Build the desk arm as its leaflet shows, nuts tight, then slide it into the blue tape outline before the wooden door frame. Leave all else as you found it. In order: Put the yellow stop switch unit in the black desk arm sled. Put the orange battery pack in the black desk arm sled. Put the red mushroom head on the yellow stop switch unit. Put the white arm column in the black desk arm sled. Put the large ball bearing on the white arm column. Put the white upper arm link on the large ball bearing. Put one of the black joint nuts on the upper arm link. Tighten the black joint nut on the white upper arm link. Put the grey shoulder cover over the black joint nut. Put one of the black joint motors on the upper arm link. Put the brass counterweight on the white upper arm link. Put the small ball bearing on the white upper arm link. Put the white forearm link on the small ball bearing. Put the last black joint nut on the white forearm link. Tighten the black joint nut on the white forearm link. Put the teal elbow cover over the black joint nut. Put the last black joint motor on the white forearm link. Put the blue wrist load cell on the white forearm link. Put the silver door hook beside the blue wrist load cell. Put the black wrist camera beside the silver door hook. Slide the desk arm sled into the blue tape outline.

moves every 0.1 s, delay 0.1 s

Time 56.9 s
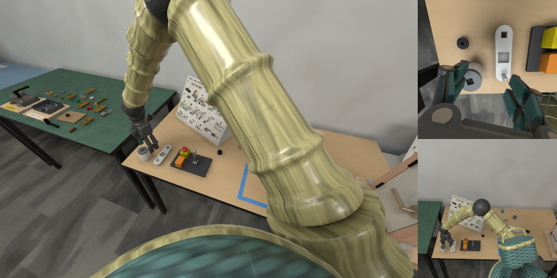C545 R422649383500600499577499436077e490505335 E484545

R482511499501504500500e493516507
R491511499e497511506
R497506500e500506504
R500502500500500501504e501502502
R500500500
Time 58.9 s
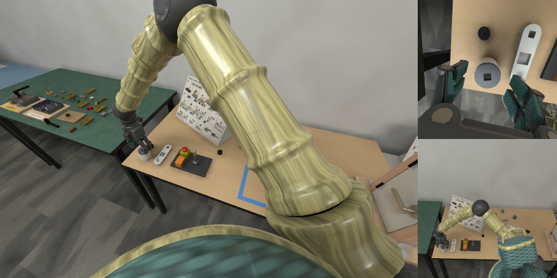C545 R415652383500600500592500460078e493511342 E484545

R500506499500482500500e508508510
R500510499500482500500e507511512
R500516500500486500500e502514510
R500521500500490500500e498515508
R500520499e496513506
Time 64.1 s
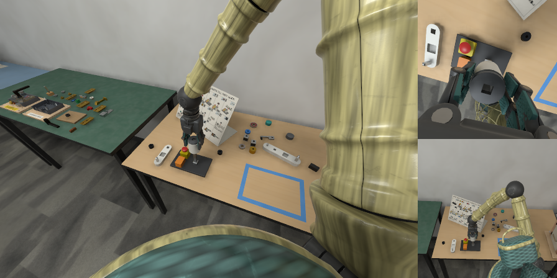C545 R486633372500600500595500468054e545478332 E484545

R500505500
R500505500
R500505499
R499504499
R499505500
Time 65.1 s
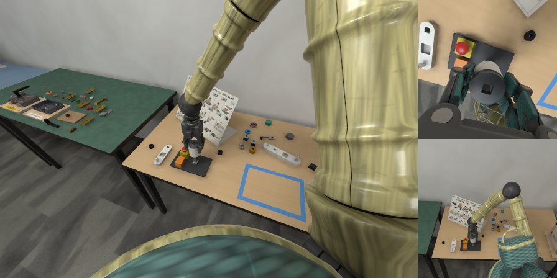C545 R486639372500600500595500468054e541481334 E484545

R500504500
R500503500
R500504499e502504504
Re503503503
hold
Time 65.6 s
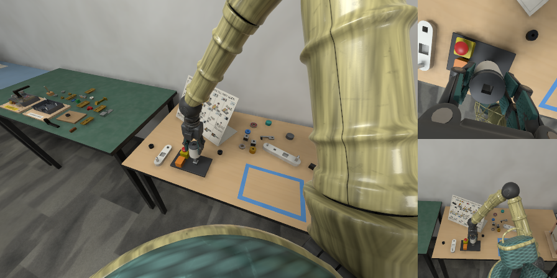C545 R485641372500600500595500468054e541482336 E484545

hold
R500504500
R500509500
R500515500
R500519500
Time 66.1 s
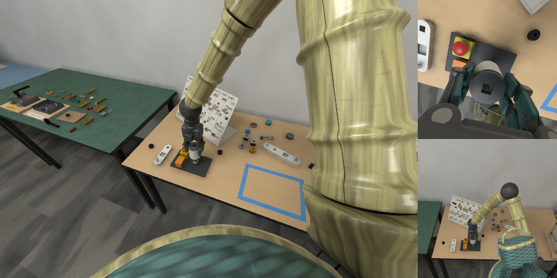C545 R485645372500600500595500468054e538484338 E484545

R500521500
R500521500
R500519500
R500518500
R500514500
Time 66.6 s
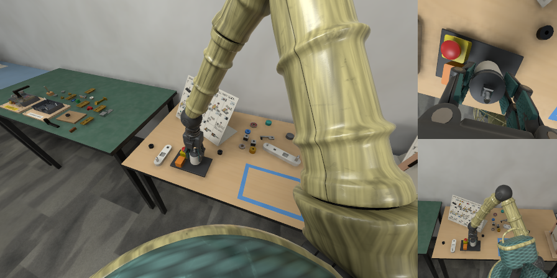C545 R485657372500600500595500468054e531491342 E484545

R500510500
hold
R500501500
hold
R500499500
hold
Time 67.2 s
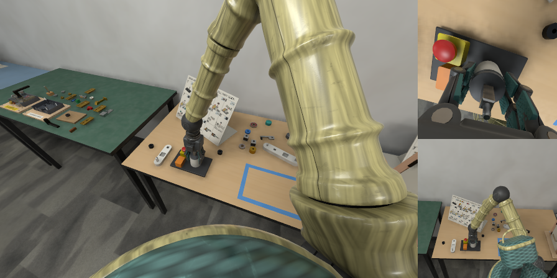C545 R485660372500600500595500468054e529492343 E484545

hold
R500499500500500500514
R500499500500500500513
hold
hold
hold
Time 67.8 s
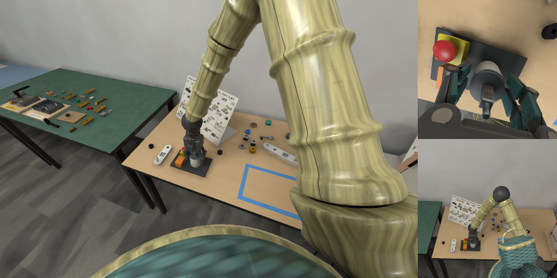C545 R486659372500600500595500468067e529492343 E484545

hold
R500493500
R500484500
R500472499e521484490
R503462499e529479487
R511456501e536475482
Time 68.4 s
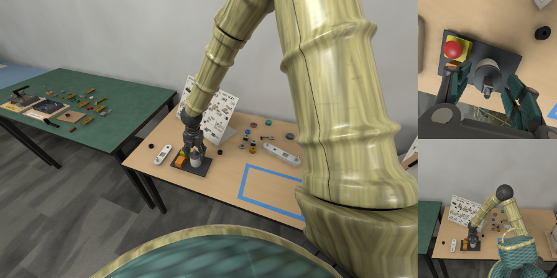C545 R486648372500600500595500468067e537485339 E484545

R522457503
R538472507
R551490511
R557504515e546503502
R557510518e546509506
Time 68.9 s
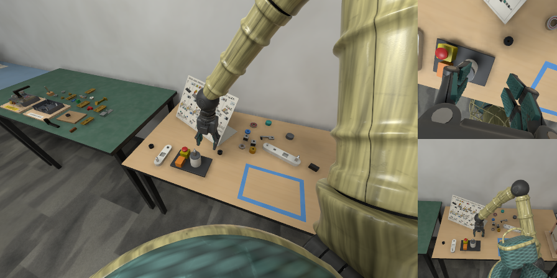C545 R508636377500600500595500468067e561479333 E484545

R556512520
R553512523500500500505
R551512527e537515508
R549512529e535517508
R546512532500500499497e533520508
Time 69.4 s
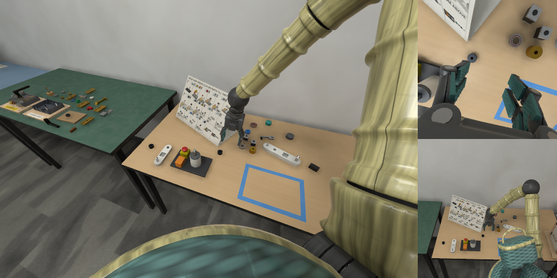C545 R537643391499600499595501468072e584487337 E484545

R544512534e531522509
R542512537e528523510
R539512540501500499500e525525511
R536511543e522527512
R534511546e519529514
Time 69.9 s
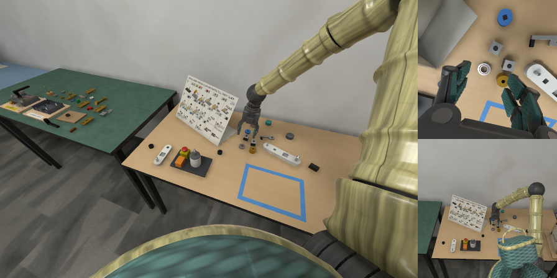C545 R559649412499600499595500468069e601501343 E484545

R531511549e514531516
R529512551501500499505e510532517
R524511550
R521509548
R516509544501500500497
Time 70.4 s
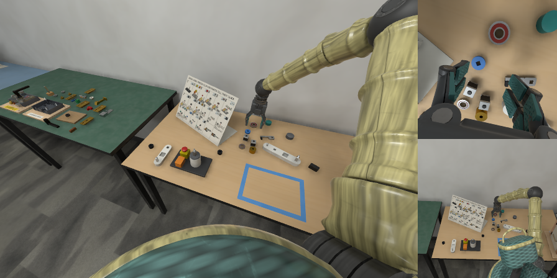C545 R574655438500600499595500468074e606519352 E484545

R513510539
R510513534
R507515529e495527514
R503515519
R500512508
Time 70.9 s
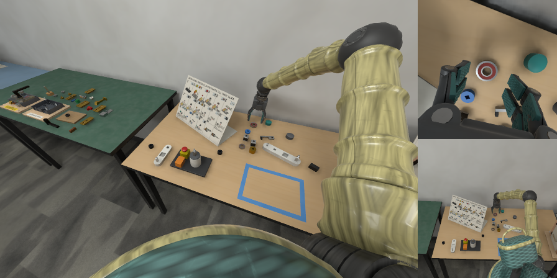C545 R580663455500600499595500468071e603534360 E484545

R498506502
hold
hold
hold
hold
hold
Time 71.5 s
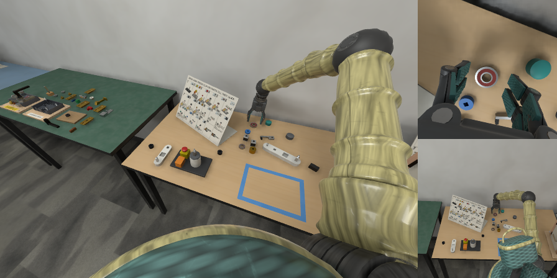C545 R580665456500600500595500468071e603535361 E484545

hold
R499499500
R499499500
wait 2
R499502497
R498507495
R499512495
R499515496
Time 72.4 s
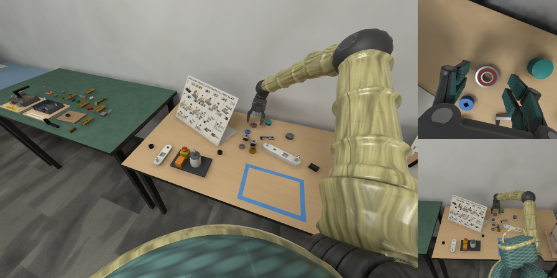C545 R579667455500600500595500468071e602536362 E484545

R499513498501500500500
R499510499501500500487
hold
hold
R500499500500500500481
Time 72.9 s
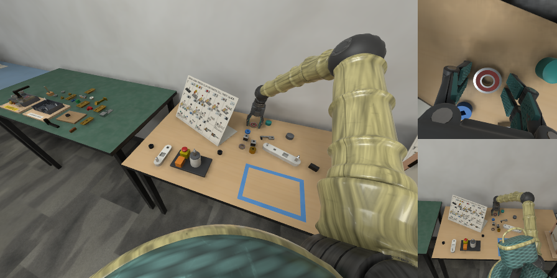C545 R579672454500600500595500468058e602538363 E484545

hold
hold
hold
hold
R499500499500500500490
hold
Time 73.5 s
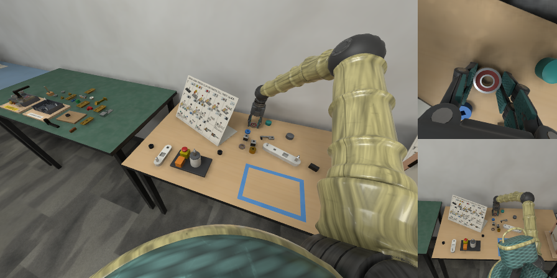C545 R579672454500600500595500468047e602538363 E484545

hold
hold
R499492498
R498485494
R495478482e508477488
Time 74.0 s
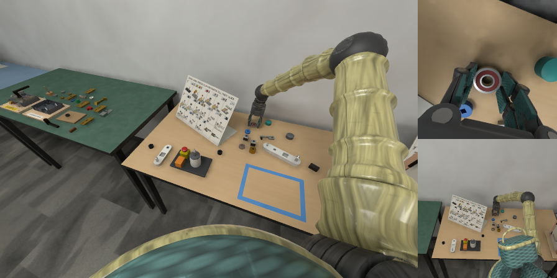C545 R579669453500600500595500468047e602535361 E484545

R490475469e509468483
R486478461500501500500e506465481
R483483456e502466482
R478486451e498465482
R474485448e493463482
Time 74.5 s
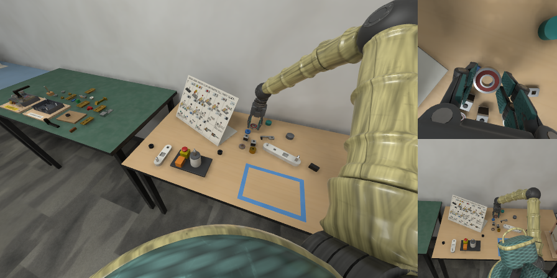C545 R571659432500600501595501467047e605516351 E484545

R471485447e488464483
R468484449e483466484
R465485452499501500500e479468485
R463485455e475470487
R461485458e472472488
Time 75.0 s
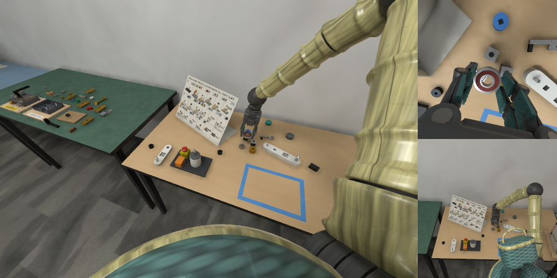C545 R554651405500600501594501467047e594497343 E484545

R458485460e469475489
R454485463e467477490
R452485466499501500500e465479491
R450485470e464482491
R448485473e463484491
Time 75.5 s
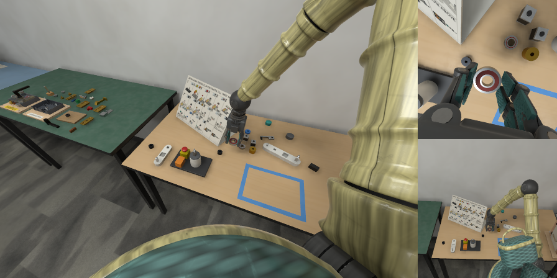C545 R529643385500600501594500466047e574484336 E484545

R447485476e464487492
R447486480e465490493
R451488484e470493495
R457490488e475496496
R463492491e479498498
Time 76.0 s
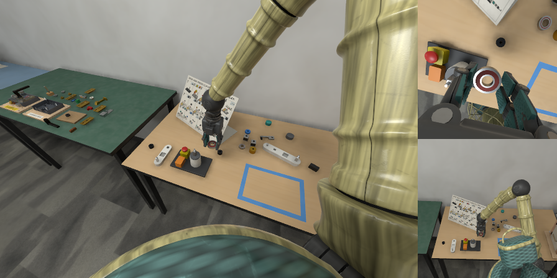C545 R503636375501600501594500466047e555478332 E484545

R466494493e480500499
R467497495500501501500e479502500
R469501496
R478506497
R489509498
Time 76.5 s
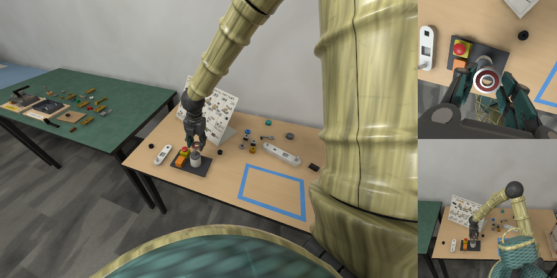C545 R487636372500600501594500465047e543478332 E484545

R496506499
hold
hold
hold
hold
R500500500
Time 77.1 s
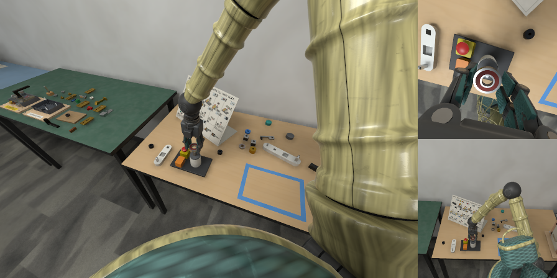C545 R485637372500600501594501465047e542479333 E484545

hold
R500500500
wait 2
R500500500
R500501500
R500503500
R500505500
R500505500
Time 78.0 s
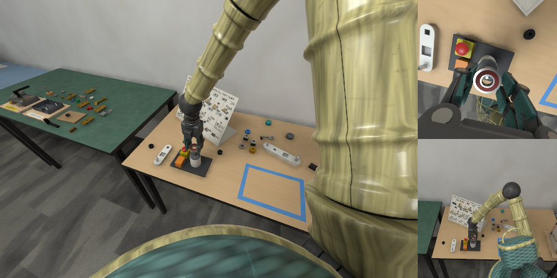C545 R486639372500600501594500465047e541480334 E484545

R500505500499500500500
R500505500
R500505500
R500505500
R500505500
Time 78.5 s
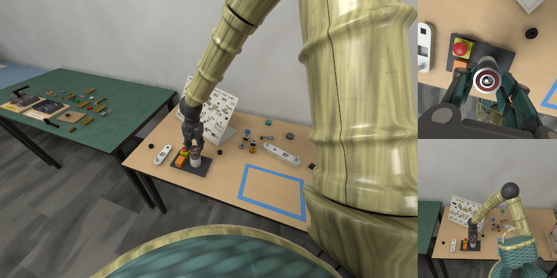C545 R486642372500600500594500465047e540482336 E484545

R500505500
R500505499
R500505499500500499500
R500506499
R500506499
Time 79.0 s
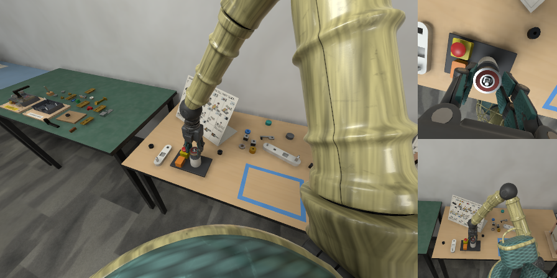C545 R486645372500600500594500465047e537484337 E484545

R500505500
R500505500
R500505499e501504505
R500505499e500504504
R501505500
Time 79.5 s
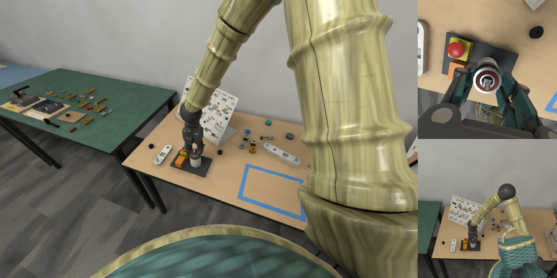C545 R485648372500600500594500465047e536486338 E484545

R500505500
R500505499
R500505499
R500503499
hold
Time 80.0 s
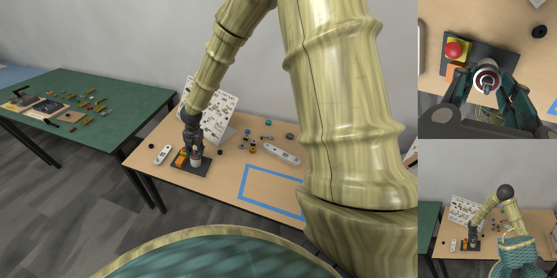C545 R486651372500600500594500465047e534487340 E484545

hold
R500500500 B500500500
hold
hold
hold
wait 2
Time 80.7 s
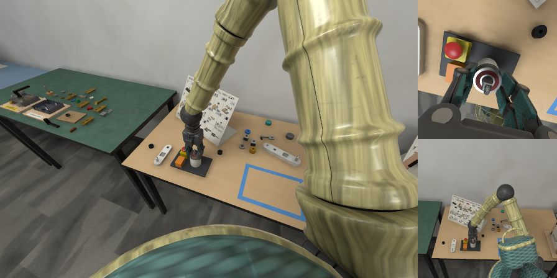C545 R486651372500600500594499465047e534487340 E484545

hold
hold
R500500500500500500514
hold
hold
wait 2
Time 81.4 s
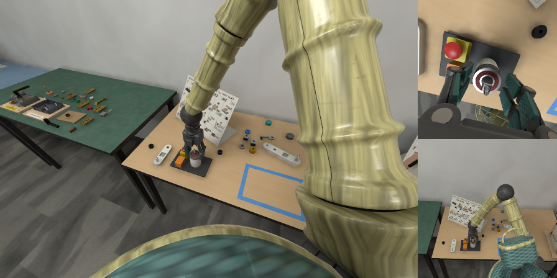C545 R486651372500600500594499465061e534487340 E484545

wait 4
R499500499
hold
hold
R500498500
R501493500
R501486500
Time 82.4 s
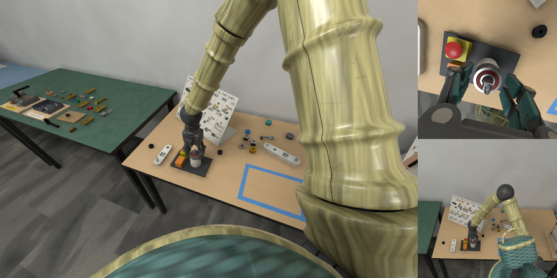C545 R486649372500600500594500465061e535486339 E484545

R503475500500502500500
R509467501500505500500
R524470504500511500500e529481484
R539480507500518500505e531485487
R548495510499524500500
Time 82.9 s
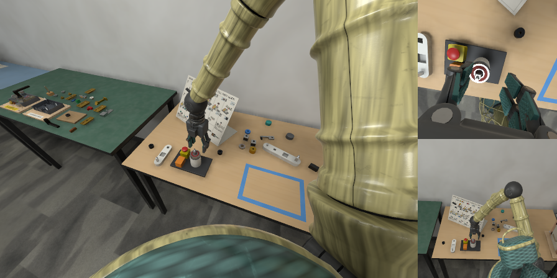C545 R496636374500600500586500449061e547477331 E484545

R552507511499526500500
R554512511500527500497
R556513511500528500500e516502502
R557513511500528499500e517504504
R557514512500528499500e517505505
